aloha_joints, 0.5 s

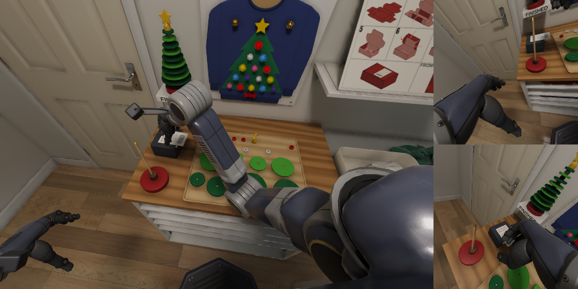R joints -10 42 -14 105 6 -105 32, 509 -19 250, 3 25 -97, 100 1 3, 28, tips 15 26 125, 21 68 126, 4 68 126, -13 67 122, -28 68 110. L joints -63 -45 89 134 61 -81 14, 332 272 167, 0 -26 -97, -100 0 0, 96, tips 15 12 123, 21 -106 124, 4 -106 125, -13 -107 122, -28 -104 102. Torso joints 619. Base. Head -22 50. Camera 104 -27 656, 59 -24 -77, -37 -93 0
[-1.097, -0.778, 1.562, 2.344, 1.067, -1.409, 0.241, 1.00, 0.015, 0.012, 0.123, 0.021, -0.106, 0.124, 0.004, -0.106, 0.125, -0.013, -0.107, 0.122, -0.028, -0.104, 0.102, -0.178, 0.739, -0.251, 1.841, 0.101, -1.840, 0.563, 0.29, 0.015, 0.026, 0.125, 0.021, 0.068, 0.126, 0.004, 0.068, 0.126, -0.013, 0.067, 0.122, -0.028, 0.068, 0.110, 0.619, 0.000, 0.000, 0.000, -0.384, 0.872]

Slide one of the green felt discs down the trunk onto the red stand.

[-1.099, -0.778, 1.562, 2.344, 1.067, -1.409, 0.241, 1.00, 0.015, 0.012, 0.123, 0.021, -0.106, 0.124, 0.004, -0.106, 0.125, -0.013, -0.107, 0.122, -0.028, -0.104, 0.102, -0.127, 0.481, -0.285, 2.092, -0.175, -1.914, 0.728, 1.00, 0.015, -0.022, 0.118, 0.021, 0.119, 0.116, 0.004, 0.120, 0.117, -0.013, 0.120, 0.113, -0.028, 0.114, 0.096, 0.619, 0.000, 0.000, 0.000, -0.383, 0.872]
